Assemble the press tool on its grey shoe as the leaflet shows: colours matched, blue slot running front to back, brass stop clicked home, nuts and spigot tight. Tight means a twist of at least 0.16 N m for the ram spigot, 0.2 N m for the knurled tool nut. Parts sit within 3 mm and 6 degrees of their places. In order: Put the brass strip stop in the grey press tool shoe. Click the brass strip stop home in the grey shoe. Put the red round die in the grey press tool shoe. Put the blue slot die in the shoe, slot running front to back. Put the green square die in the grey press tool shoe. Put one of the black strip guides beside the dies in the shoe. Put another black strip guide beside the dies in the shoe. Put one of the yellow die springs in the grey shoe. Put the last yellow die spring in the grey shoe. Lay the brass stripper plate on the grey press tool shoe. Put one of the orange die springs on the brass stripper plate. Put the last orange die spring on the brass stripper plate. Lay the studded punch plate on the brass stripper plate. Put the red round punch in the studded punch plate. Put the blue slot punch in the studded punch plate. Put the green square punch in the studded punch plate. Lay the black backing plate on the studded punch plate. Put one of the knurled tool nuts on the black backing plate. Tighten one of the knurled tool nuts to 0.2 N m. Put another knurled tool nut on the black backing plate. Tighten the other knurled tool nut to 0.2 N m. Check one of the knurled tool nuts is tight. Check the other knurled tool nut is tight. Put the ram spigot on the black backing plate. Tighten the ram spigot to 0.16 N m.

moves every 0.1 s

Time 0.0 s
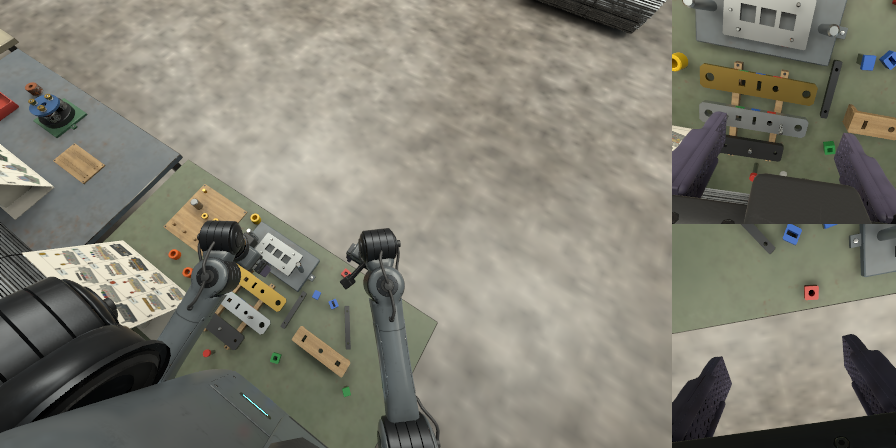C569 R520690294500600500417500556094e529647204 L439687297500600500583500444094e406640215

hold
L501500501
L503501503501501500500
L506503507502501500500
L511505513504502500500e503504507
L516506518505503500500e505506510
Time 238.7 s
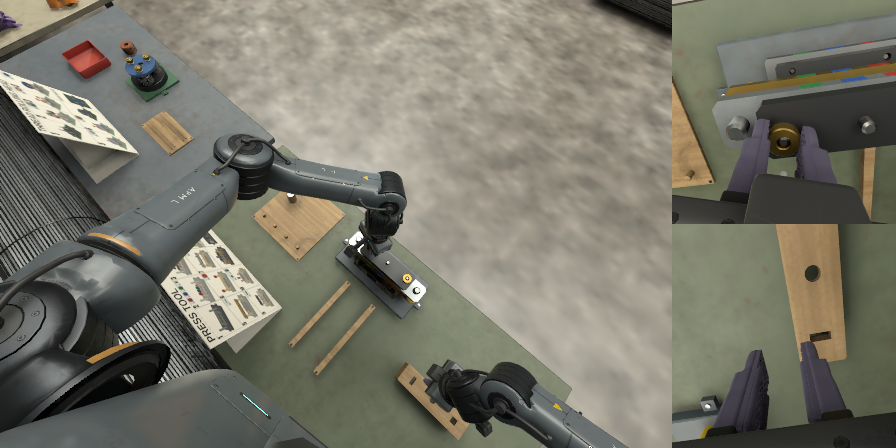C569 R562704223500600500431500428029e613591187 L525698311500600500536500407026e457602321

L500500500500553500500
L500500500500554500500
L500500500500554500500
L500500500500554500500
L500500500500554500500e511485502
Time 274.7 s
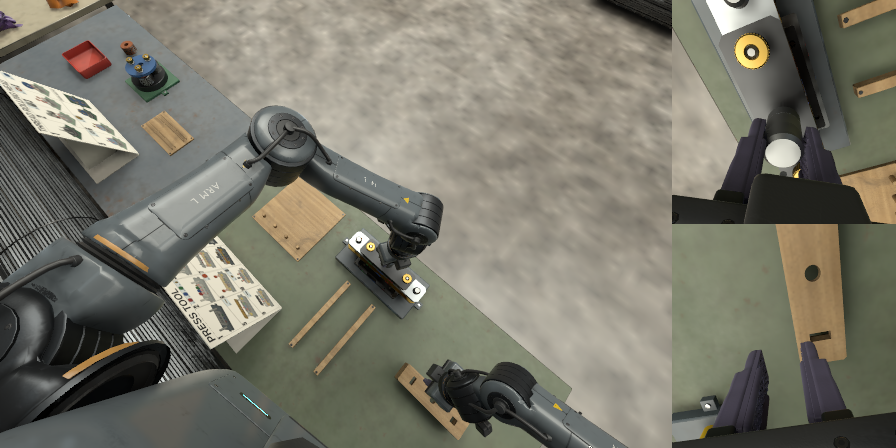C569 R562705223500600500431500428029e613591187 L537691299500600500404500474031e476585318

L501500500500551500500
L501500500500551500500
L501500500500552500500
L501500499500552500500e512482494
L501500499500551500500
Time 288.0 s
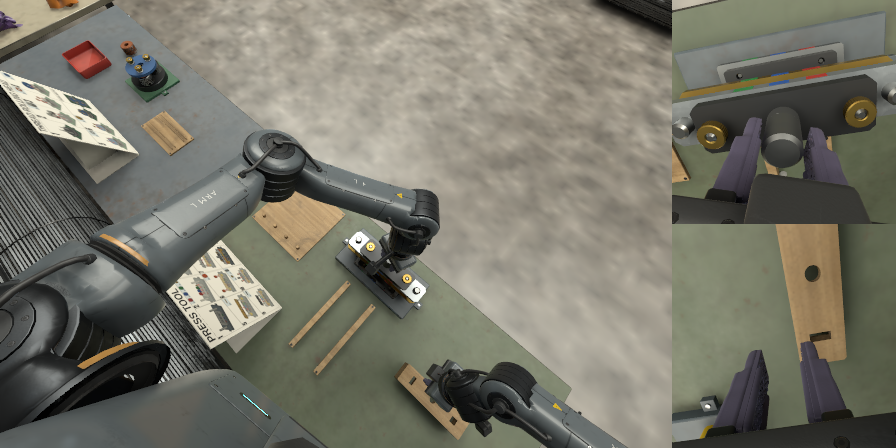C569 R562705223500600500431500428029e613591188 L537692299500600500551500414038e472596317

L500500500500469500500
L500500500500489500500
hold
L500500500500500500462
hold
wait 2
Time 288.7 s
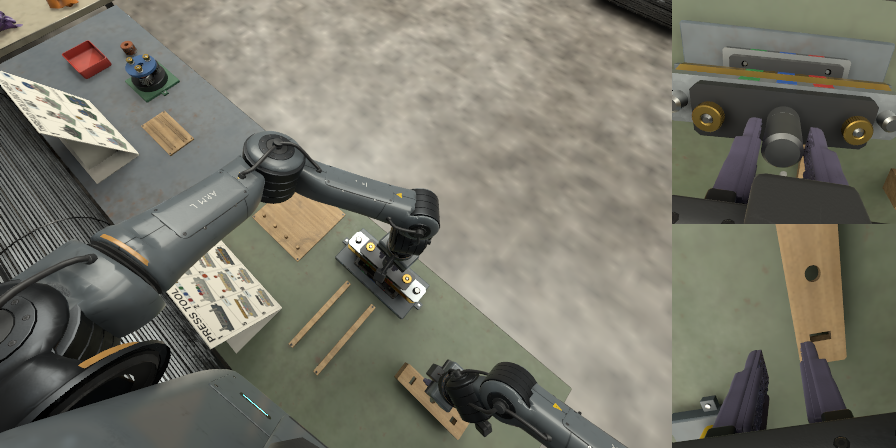C569 R562705223500600500431500428029e613592187 L537692299500600500566500425036e471597317

hold
hold
L500500500500504500500
L500500500500523500500
L500500500500543500500e505487503
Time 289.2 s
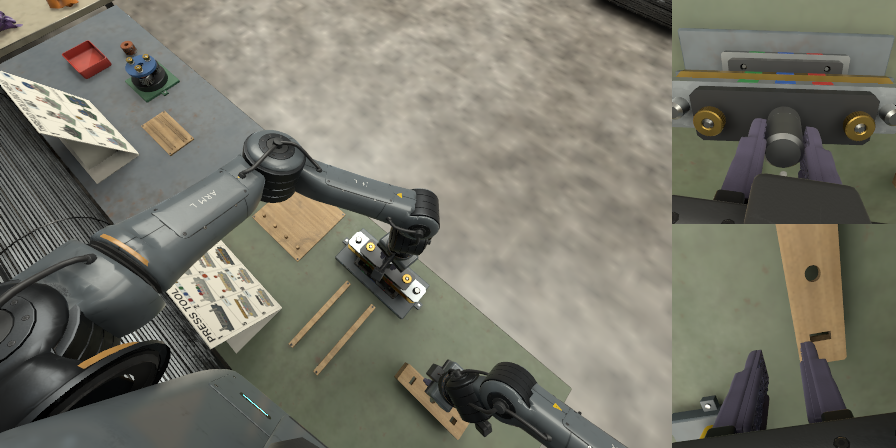C569 R562705223500600500431500428029e613592187 L537692299500600500554500416031e472596317

L500500500500552500500
L500500500500554500500
L500500500500554500500e508483501
L500500500500554500500
L500500500500554500500
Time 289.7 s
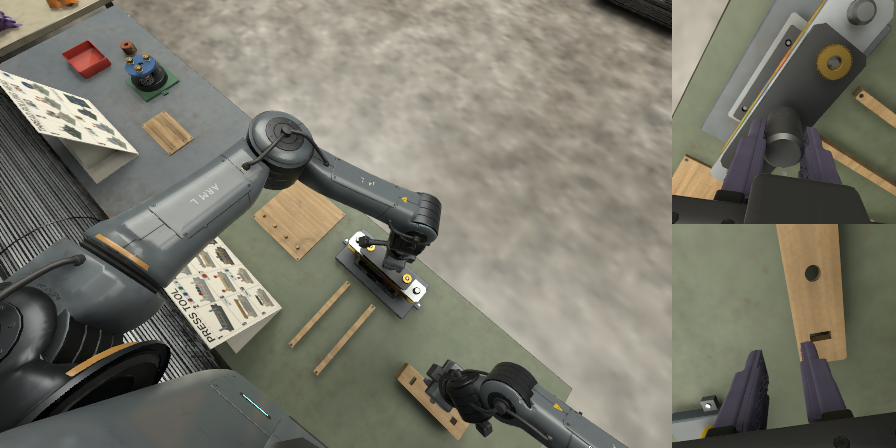C569 R562704223500600500431500428029e613591187 L537692299500600500457500410031e475587318

L500500500500554500500
L500500500500554500500e509482498
L500500500500554500500
L500500500500554500500
L500500500500554500500e513481494
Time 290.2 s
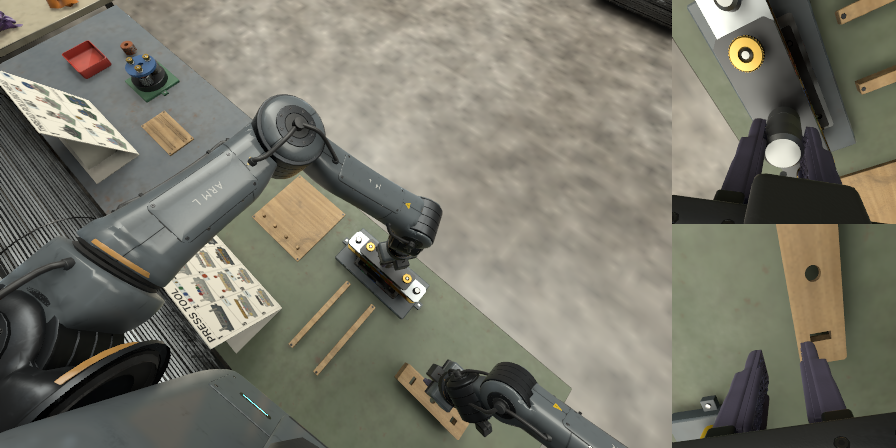C569 R562705223500600500431500428029e613591187 L537692299500600500401500490031e480578317

L500500500500554500500
L500500500501554500500e507491496
L500500500501554500500e502501499
L500500500500554500500e500501500
L500500500500554500500e502499499
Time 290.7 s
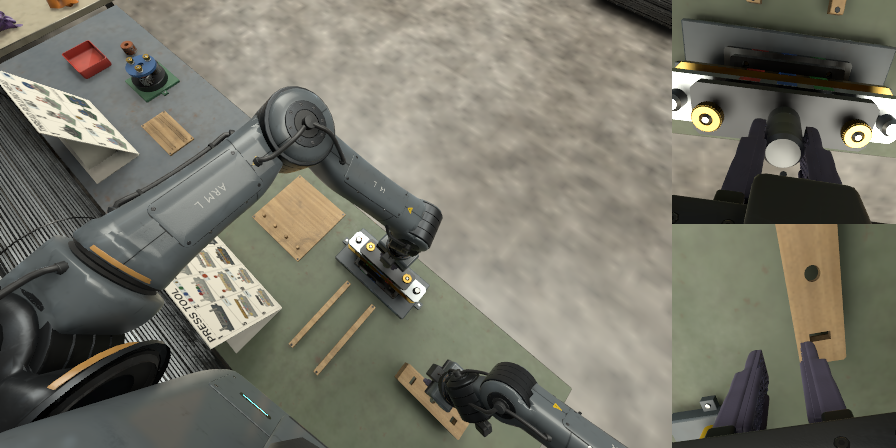C569 R562705223500600500431500428029e613591187 L537693299500600500440500580031e483574315

L500500500501554500500e502500499
L500500500501554500500e500502500
L500500500500554500500e500500500
L501500500500554500500e503497498
L500500500500554500500e502499499
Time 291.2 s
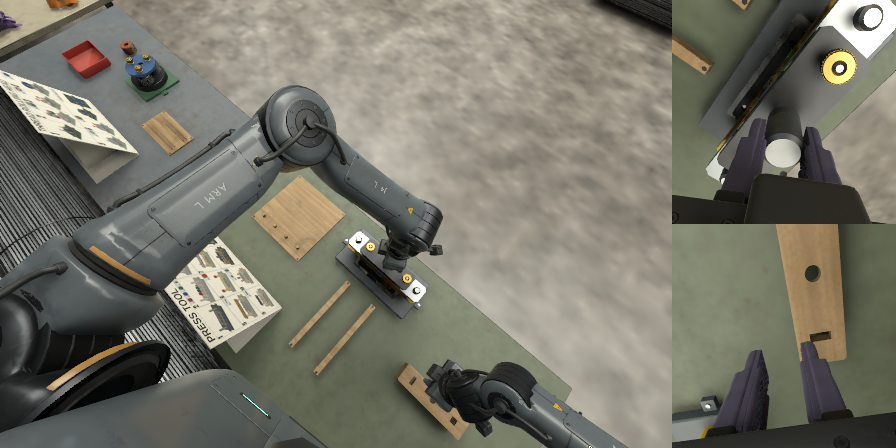C569 R562704223500600500431500428029e613591187 L537693299500600500538500593031e484573315

L500500500500554500500e498502501
L500500500500554500500e498503501
L501500500500554500500
L501500500500554500500
L500500500500554499500
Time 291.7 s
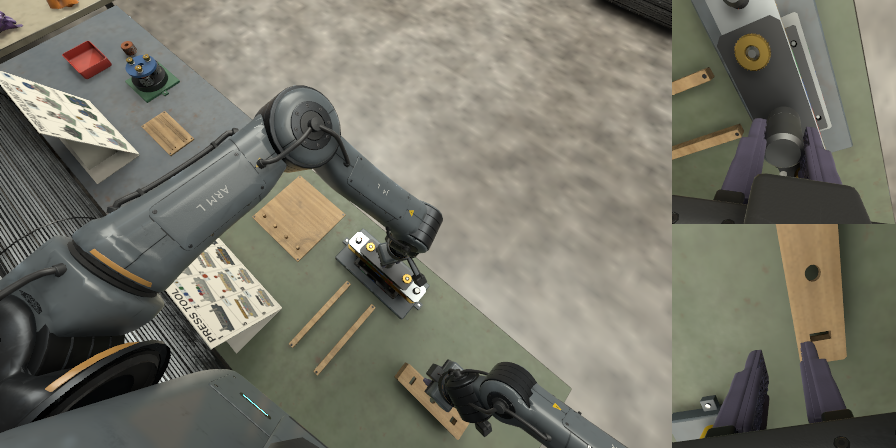C569 R562705223500600500431500428029e613592187 L537693299500600500599500516031e485571313

L500500500500551499500
L500500500500532500500
hold
hold
hold
L500499500500500500510
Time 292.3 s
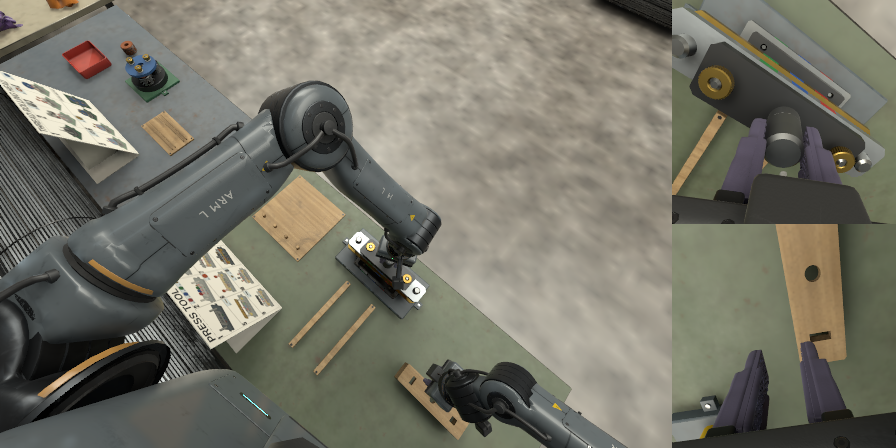C569 R562705223500600500431500428029e613592187 L537693299500600500595500468031e488567311

L500499500500500500507
hold
hold
L500500500
hold
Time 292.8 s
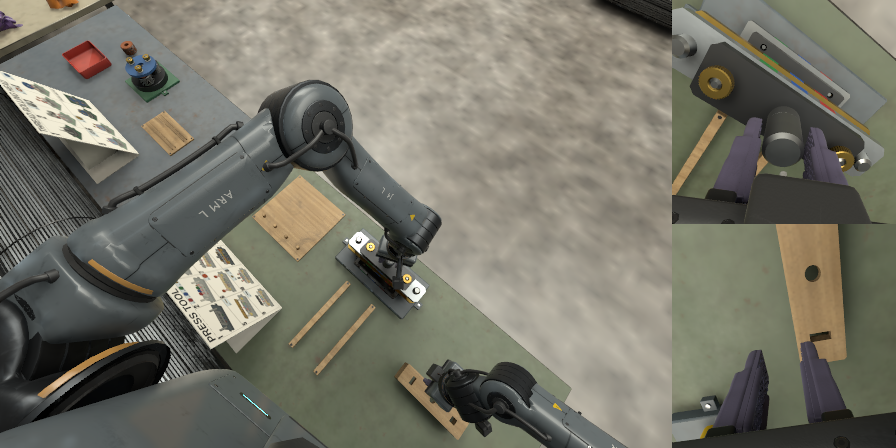C569 R562705223500600500431500428029e613592187 L537693299500600500595500468038e488567311

L500501500500488500500
L500500500500466500500
L500500500500451500500
L500500500500447500500
L500500500500446500500
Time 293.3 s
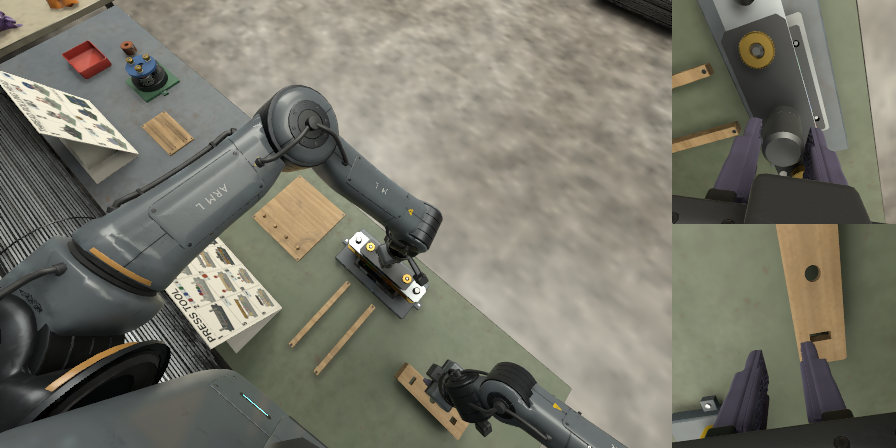C569 R562705223500600500431500428029e613592187 L537693299500600500591500540038e484573314

L500500500500446500500
L500501500500447500500
L500501500500447500500
L500500500500446500500
L500500500500446500500
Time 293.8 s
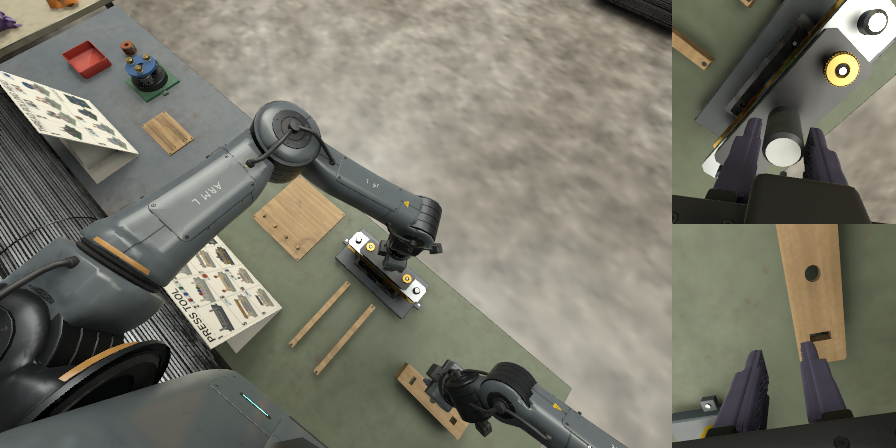C569 R562705223500600500431500428029e613592187 L537693299500600500513500599038e478583317

L500500500500447501500
L500500500500447501500
L500500500501446500500
L500501500501446500500
L500501500500447500500
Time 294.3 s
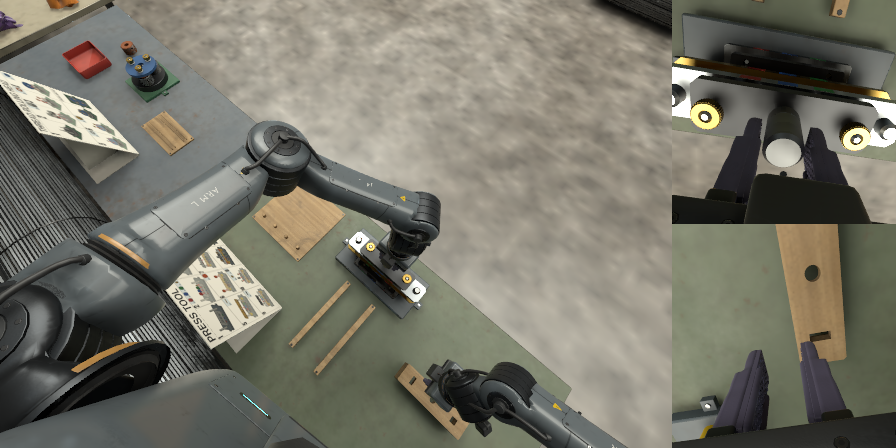C569 R562705223500600500431500428029e613592187 L537693299500600500422500563038e474592317

L500500500500446500500
L500500500500446500500e495511499
L500500500500447500500e499503500
L500500500500447500500
L501500500500446500500e500501499
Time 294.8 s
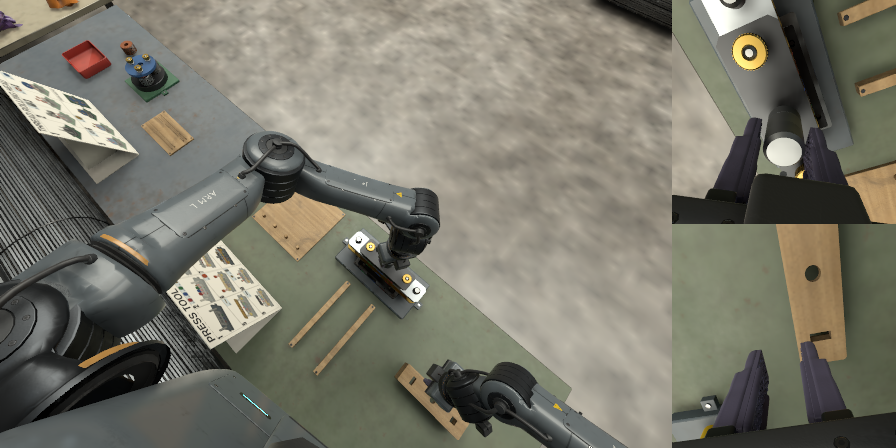C569 R562704223500600500431500428029e613591187 L537693299500600500406500466038e471597317

L500501499500446500500e501498500
L501499500500446500500e500499500
L500500500500446500500e500498501
L500500500500447500500e500500500
L500500500500447500500e500500500
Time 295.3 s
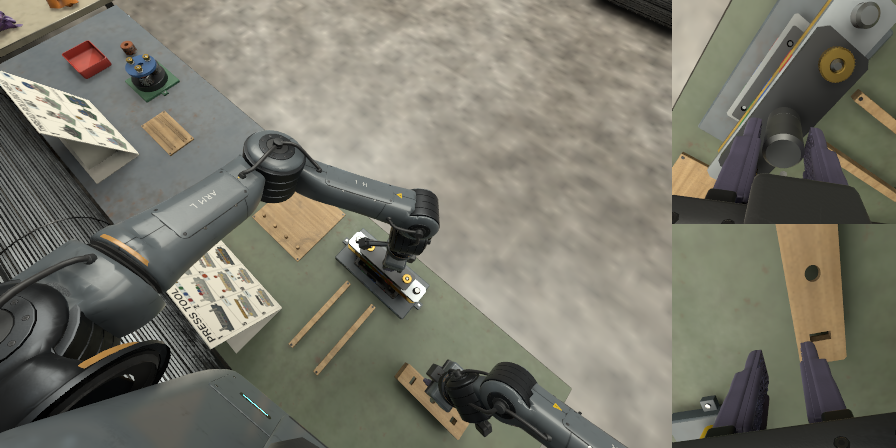C569 R562705223500600500431500428029e613592187 L537693299500600500480500402038e471597317

L500500500500446500500e499502500
L500500500500446500500e500501500
L499500500499446500500
L500499500500459500500
L500501500500480500500
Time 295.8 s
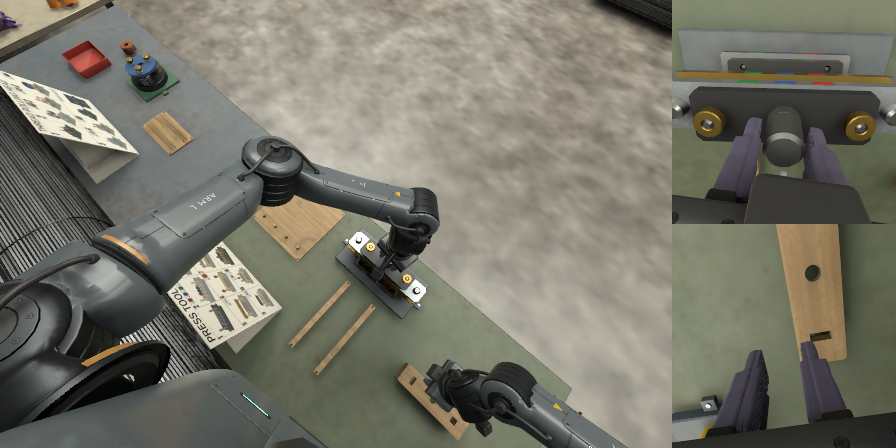C569 R562705223500600500431500428029e613591187 L537692299500600500562500422038e470599316

hold
hold
L499500500500501500462
hold
hold
hold
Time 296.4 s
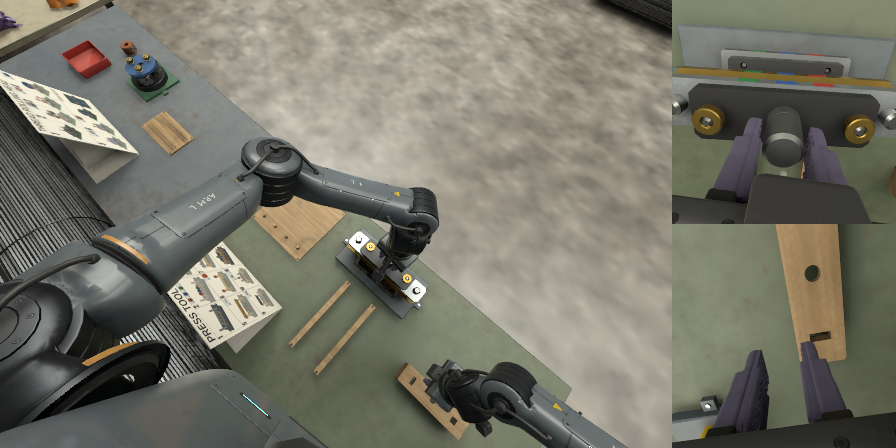C569 R562705223500600500431500428029e613591187 L537693299500600500563500423038e470600316

hold
hold
L500500500500512500500
L500500500500534500500e506489502
L500500500500549500500
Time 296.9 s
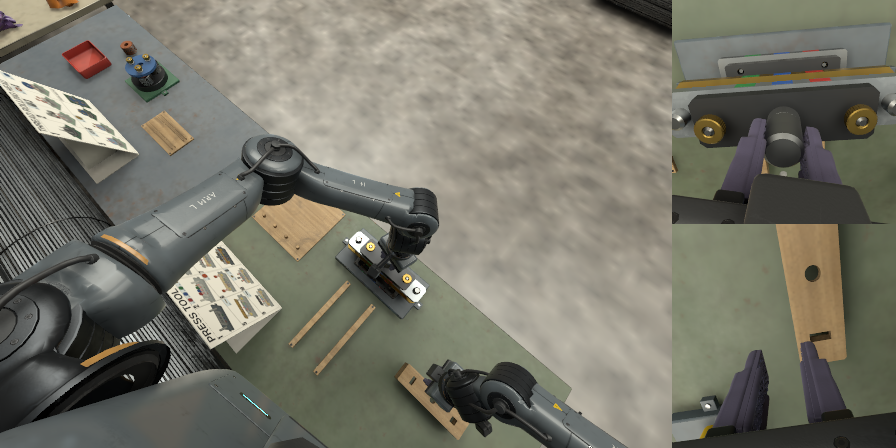C569 R562705223500600500431500428029e613591187 L537693299500600500543500410031e471597317

L500500500500553500500
L500500500500554500500e508484502
L500500500500554500500
L500500500500554500500
L500500500500554500500
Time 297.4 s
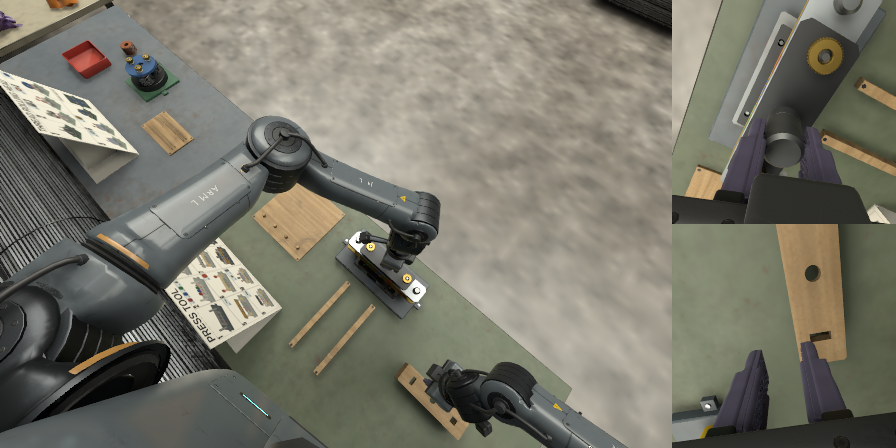C569 R562705223500600500431500428029e613591187 L537693299500600500446500416031e475589318

L500500500500554500500e510482499
L500500499500554500500
L500500500500554500500
L500500500500554500500
L500500500500554500500e512480495
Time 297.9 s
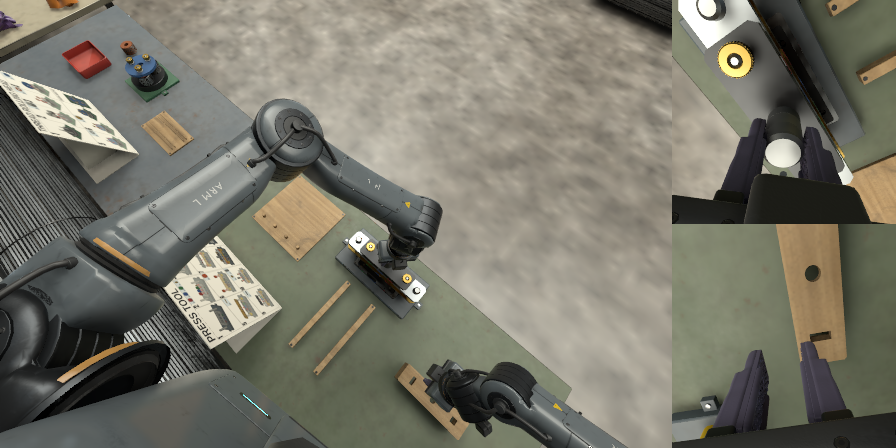C569 R562705223500600500431500428029e613591187 L537693299500600500400500503031e479580317

L500500499500554500500
L500500500500554500500e509486495
L500500500500554500500e505493497
L500500500500554500500e502499499
L500500500500554500500e500501500
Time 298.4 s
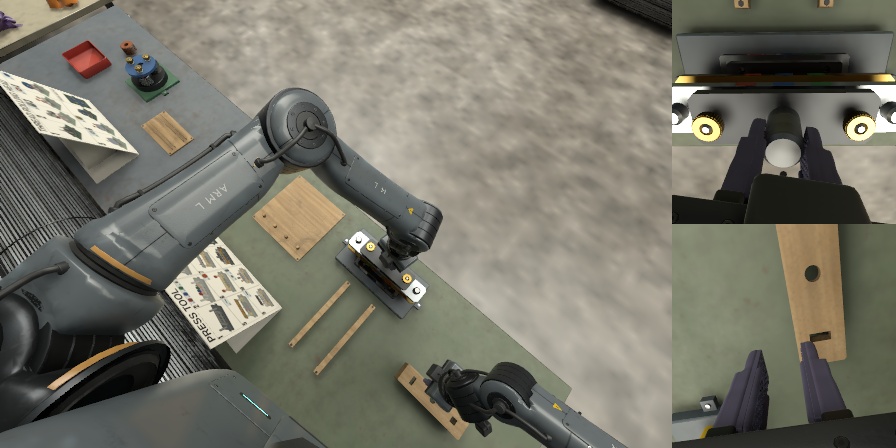C569 R562705223500600500431500428029e613592187 L537693299500600500452500587031e483574315

L500500500500554500500e500501500
L500500500500554500500e501497499
L500500500500554500500e501497499
L500500500500554500500e500500500
L500500500500554500500e499504501
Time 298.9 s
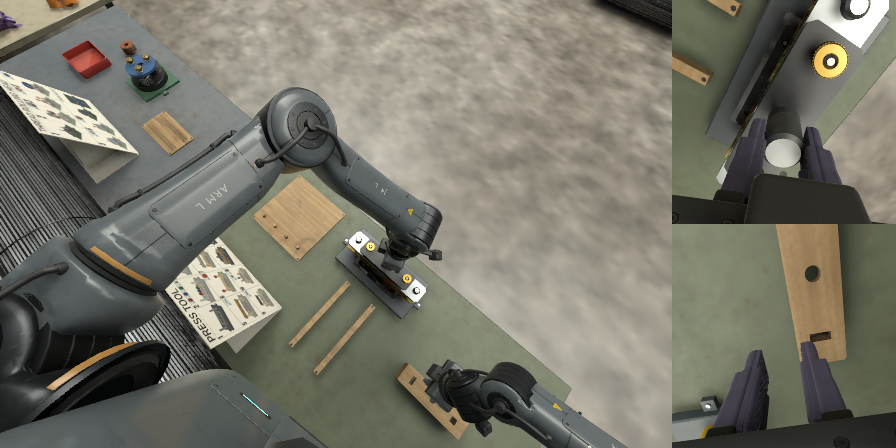C569 R562705223500600500431500428029e613592187 L537693299500600500550500587031e484574315

L500500500500554500500e498502501
L500500500500554500500e502498499
L500500500500554500500
L500500500500554500500
L500500500500554500500
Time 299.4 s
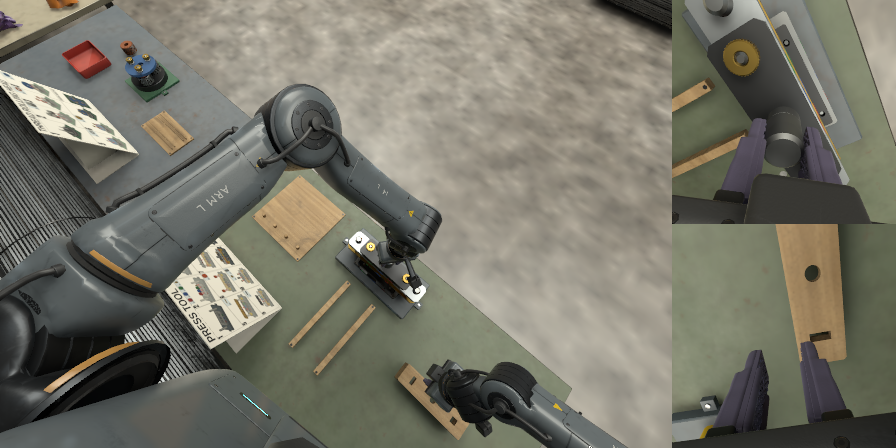C569 R562704223500600500431500428029e613591187 L537693299500600500600500502031e486570313

L500499500500542500500
L500499500500520500500
hold
hold
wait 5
L501499500500500500510
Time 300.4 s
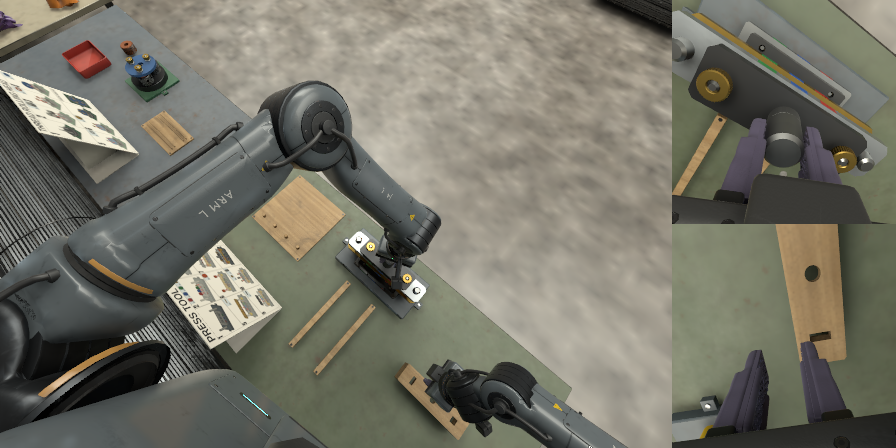C569 R562704223500600500431500428029e613591187 L537693299500600500594500465031e488567311

L501499500500500500507
hold
hold
hold
L499500500
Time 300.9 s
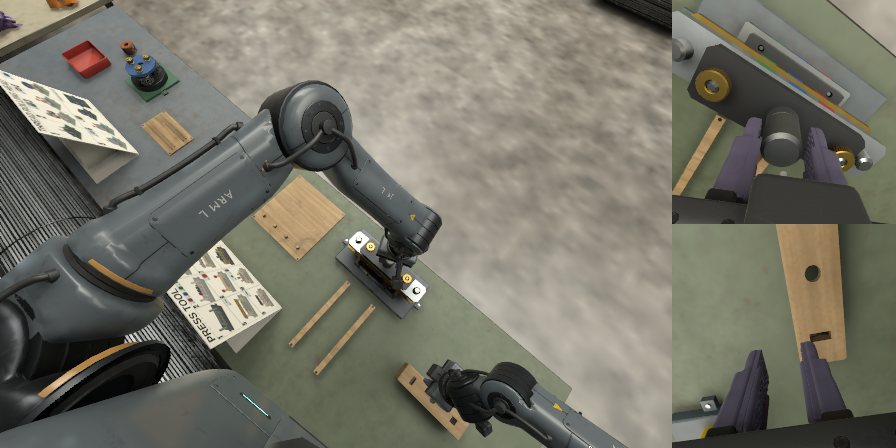C569 R562704223500600500431500428029e613591187 L537693299500600500594500465038e488567311

L499500500500488500500
L500500500500467500500
L500500500500452500500
L500500500500447500500
L500500500500447500500
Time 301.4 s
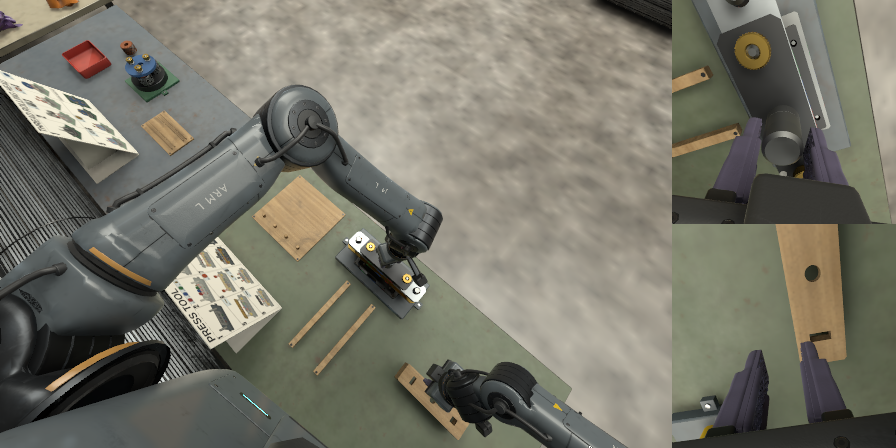C569 R562704223500600500431500428029e613591187 L537693299500600500593500537038e484573314

L500500500500448500500
L499500500500448500500
L500501500500447500500
L500501501500447500500
L500500500500447500500
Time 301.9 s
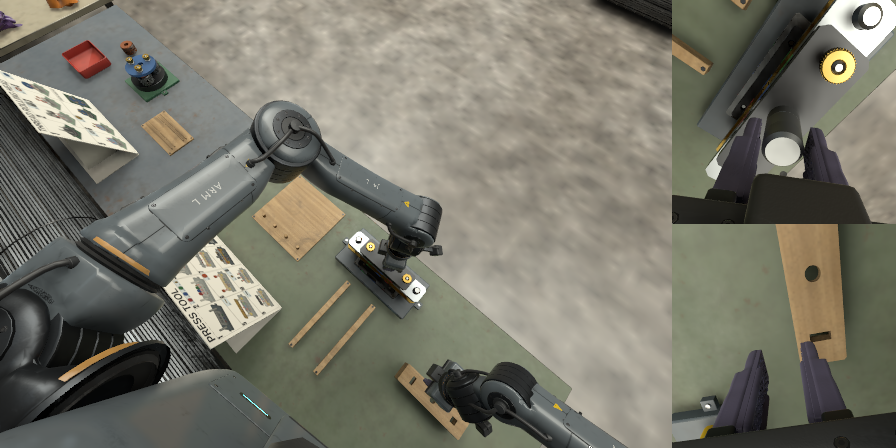C569 R562704223500600500431500428029e613591187 L537693299500600500529500596038e478582317

L500500500500448500500
L500500500500448500500
L500500500500447500500
L500500500500447500500
L500501500500448500500
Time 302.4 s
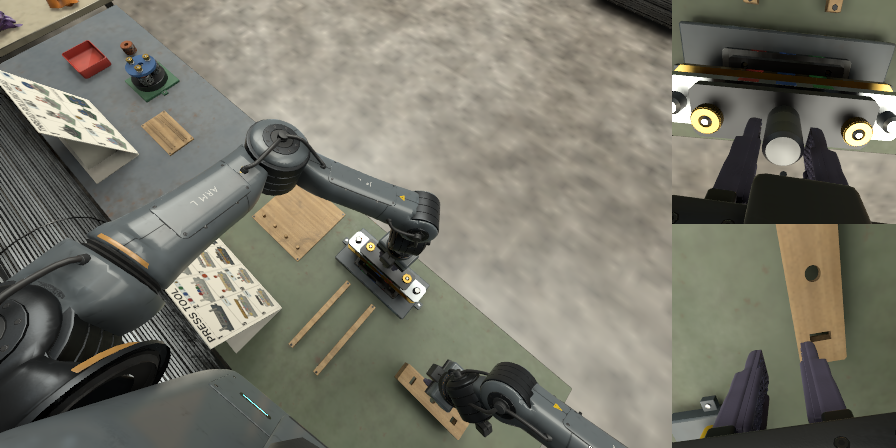C569 R562704223500600500431500428029e613591187 L537692299500600500427500569038e473592317

L500501500500448500500
L500500500500447500500
L500500499500447500500e500505498
L500500499500447501500e501500499
L501499500500448500500e501499500
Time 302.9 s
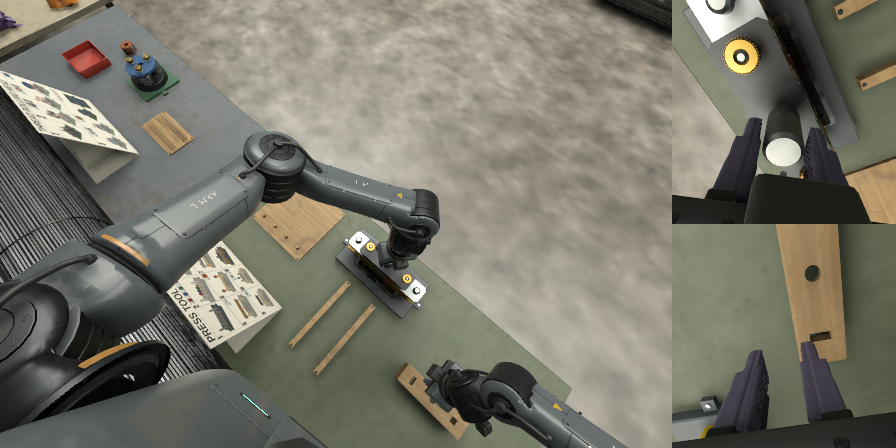C569 R562705223500600500431500428029e613591187 L537693299500600500403500475038e472597316

L500500500500448500500e499501500
L500500500500447500500e500499500
L500500500500447500500e501499500
L500500500500448500500e500500500
L500500500500460500500
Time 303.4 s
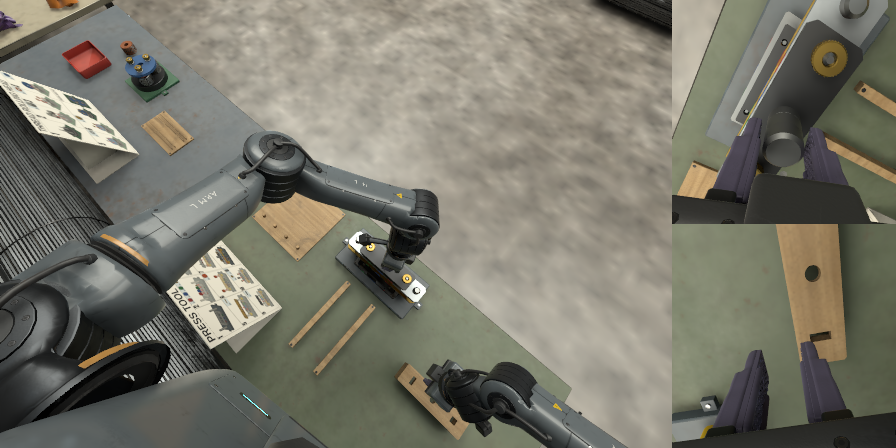C569 R562705223500600500431500428029e613592187 L537693299500600500466500406038e471597317

L500500500500480500500
hold
hold
L500500500500501500462
hold
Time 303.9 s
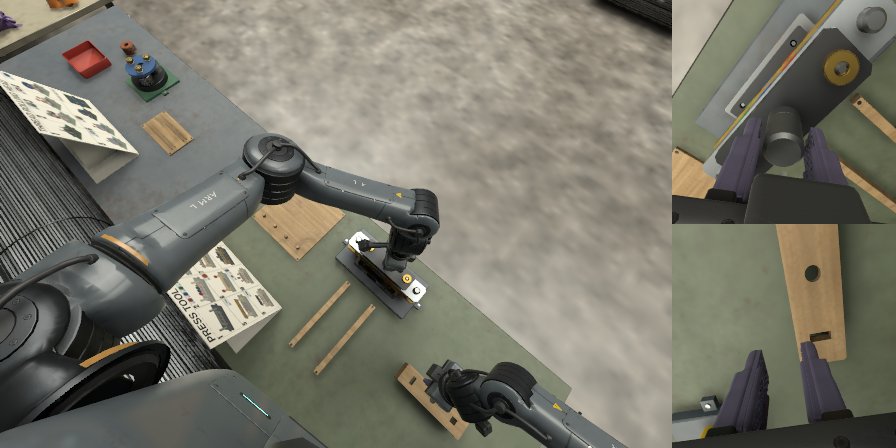C569 R562705223500600500431500428029e613592187 L537693299500600500476500403038e471598316

hold
hold
hold
hold
L500500500500511500500
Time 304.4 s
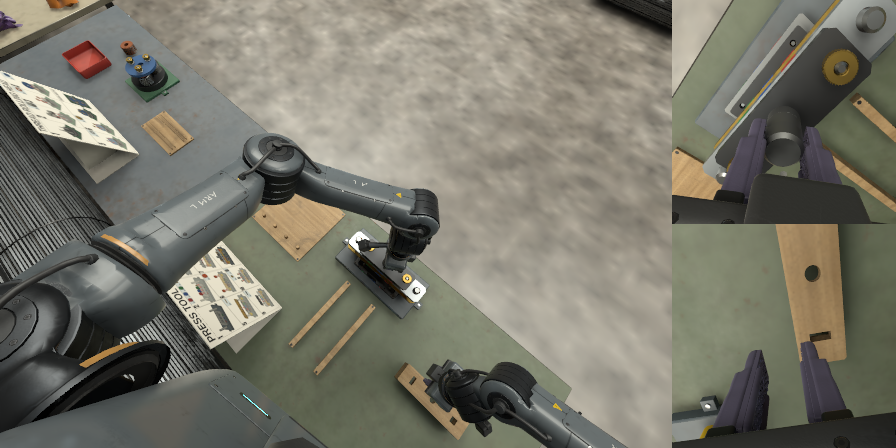C569 R562705223500600500431500428029e613592187 L537693299500600500473500404031e471598316

L500500500500532500500
L500500500500546500500
L500500500500550500500e508485502
L500500500500550500500
L500500500500550500500
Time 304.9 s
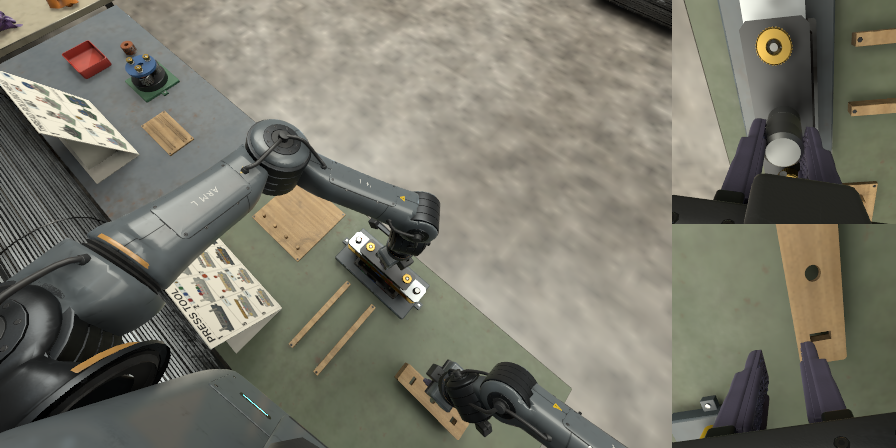C569 R562705223500600500431500428029e613592187 L537693299500600500409500458031e474591317

L500500500500550500500
L500500500500550500500e508483500
L500500500500550500500
L500500500500551500500
L500500500500551500500
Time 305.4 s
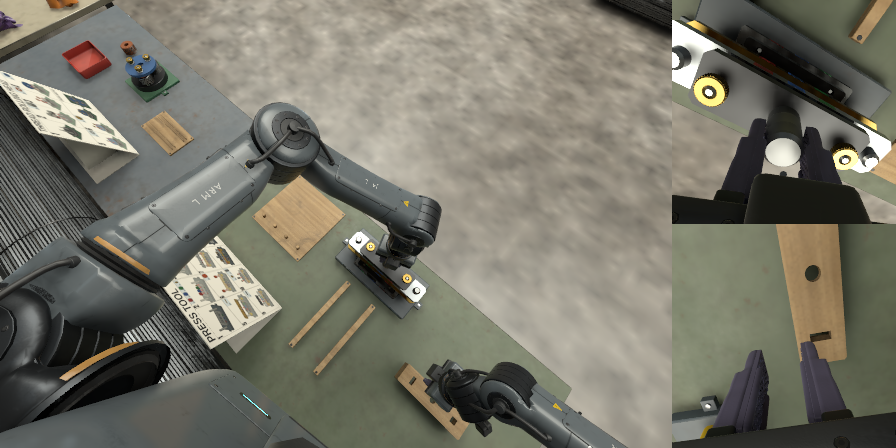C569 R562705223500600500431500428029e613592187 L537693299500600500414500551031e478583317

L500500500500551500500
L500500500501550500500e512482495
L500500500501550500500
L500500500500550500500
L500500500501550501500e506493496
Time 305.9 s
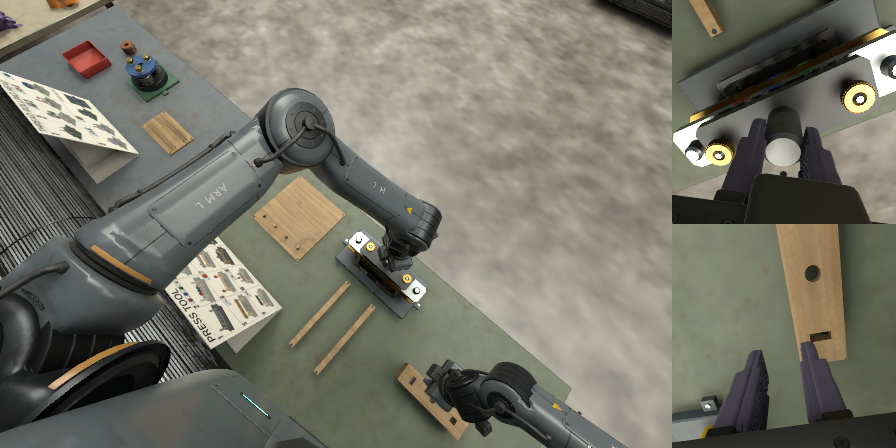C569 R562705223500600500431500428029e613592187 L537693299500600500492500600031e483574315

L500500500501550500500e502500499
L501500500500550500500e498504501
L501500500500551500500
L500500500500551500500e502498499
L500500500500551500500e498502501
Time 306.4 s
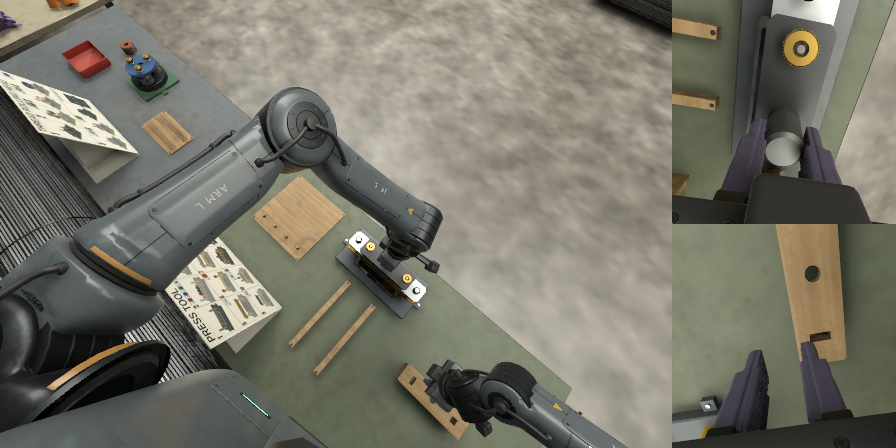C569 R562704223500600500431500428029e613591187 L537693299500600500576500565032e483574315

L500500500500551500500
L500500500500552500500
L500500500500553500500
L500500500500540500500
L501500500500520500500
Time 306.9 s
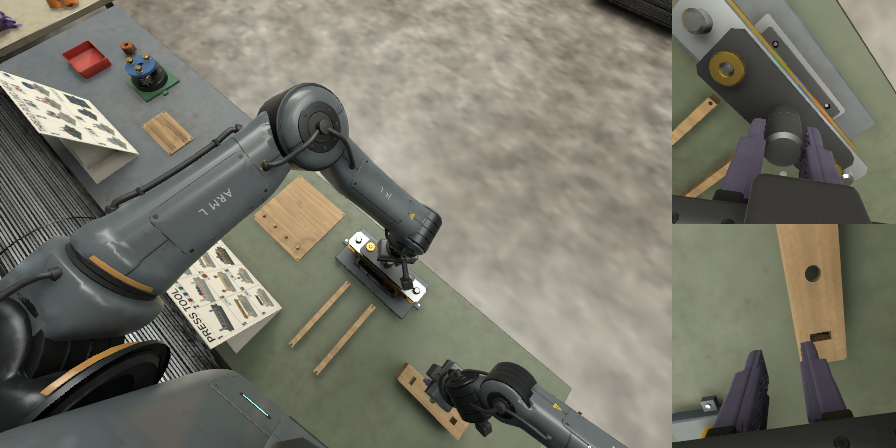C569 R562705223500600500431500428029e613592187 L537693299500600500599500488031e487569312

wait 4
L500500500500501500510
L500500500500501500507
hold
hold
hold
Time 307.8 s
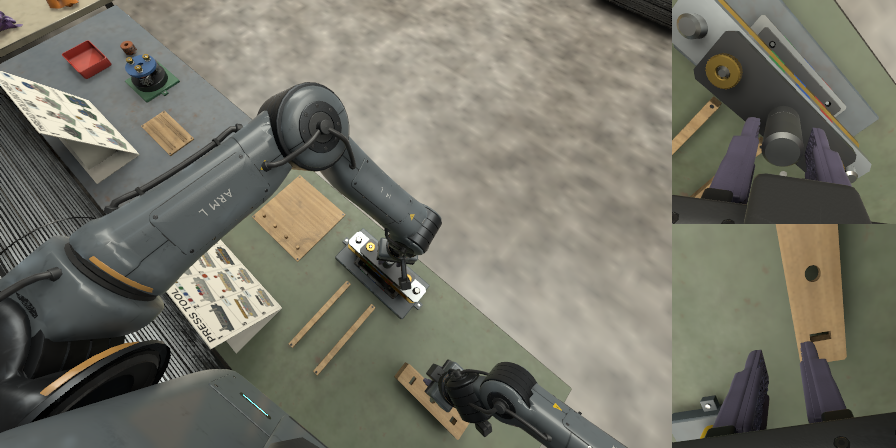C569 R562705223500600500431500428029e613592187 L537693299500600500599500486039e487568312

L500500500500500500500
L500493500
L500482500
L496472501
L487465501
